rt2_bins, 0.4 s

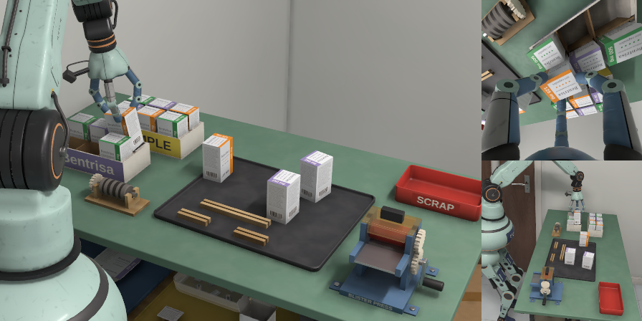R 511 241 144, 9 -11 -99, 85 53 2, 50, tips 0 -33 146, 28 16 146, -29 16 146. Base. Camera -675 -732 843, 77 43 -48, 49 -87 0

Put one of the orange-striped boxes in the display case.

0 134 122 112 143 142 129 192 128 128 128 128 128 128 128 128 128 128 128 128
